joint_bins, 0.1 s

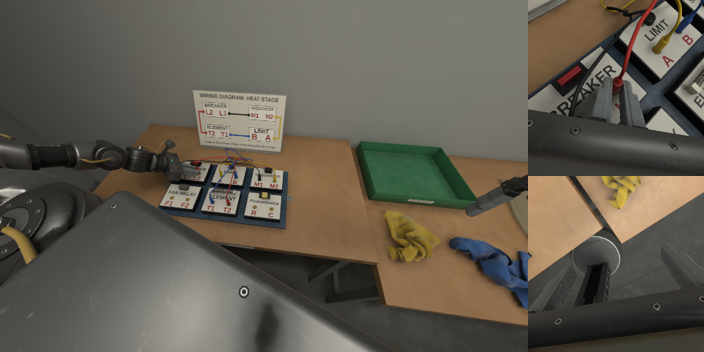R joints -40 139 56 122 -73 31 165, 434 -306 340, 0 0 -100, 0 -100 0, 110. L joints 99 99 -137 110 -13 8 -118, 393 510 68, 61 -39 -70, -54 -84 -1, 11. Torso joints 804. Base. Head 28 53. Camera 114 33 642, 54 29 -79, 47 -88 0

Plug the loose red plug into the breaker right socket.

128 128 128 128 128 128 128 255 127 126 126 127 132 128 128 0 128 128 128 128 128 128
